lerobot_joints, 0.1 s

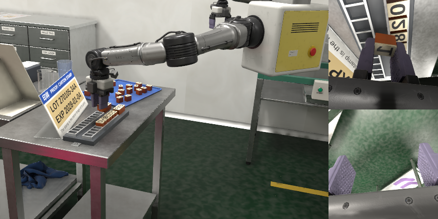R joints 102 27 -89 88 100 -97 61, 561 -108 302, 0 0 -100, 0 -100 0, 94. L joints 94 116 -107 90 89 -77 87, 174 748 92, 0 0 -100, -92 -39 0, 26. Torso joints 336. Base. Camera -1077 1242 572, 80 -50 -35, -51 -86 5
{"right_j1.pos": 101.9, "right_j2.pos": 27.1, "right_j3.pos": -89.2, "right_j4.pos": 87.9, "right_j5.pos": 100.4, "right_j6.pos": -96.6, "right_j7.pos": 61.5, "right_grip.pos": 100, "left_j1.pos": 93.8, "left_j2.pos": 116.2, "left_j3.pos": -106.8, "left_j4.pos": 90.1, "left_j5.pos": 88.6, "left_j6.pos": -76.6, "left_j7.pos": 87.0, "left_grip.pos": 28, "t1.pos": 336.5, "forward.pos": 0.0, "left.pos": 0.0, "turn_left.pos": 0.0}

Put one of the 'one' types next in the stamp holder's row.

{"right_j1.pos": 101.7, "right_j2.pos": 27.2, "right_j3.pos": -89.3, "right_j4.pos": 88.1, "right_j5.pos": 100.2, "right_j6.pos": -96.3, "right_j7.pos": 61.6, "right_grip.pos": 100, "left_j1.pos": 94.6, "left_j2.pos": 119.9, "left_j3.pos": -107.6, "left_j4.pos": 85.2, "left_j5.pos": 88.9, "left_j6.pos": -76.2, "left_j7.pos": 92.9, "left_grip.pos": 24, "t1.pos": 339.2, "forward.pos": 0.0, "left.pos": -0.1, "turn_left.pos": 0.0}
